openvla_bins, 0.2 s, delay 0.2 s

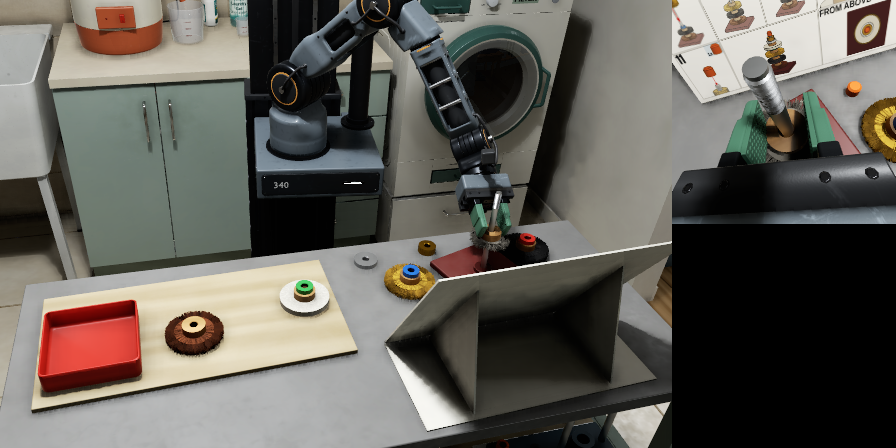R 299 4 1235, 11 86 -49, -99 4 -15, 36. Camera 814, 4 -82 -57

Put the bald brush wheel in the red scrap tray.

129 101 109 128 128 128 0
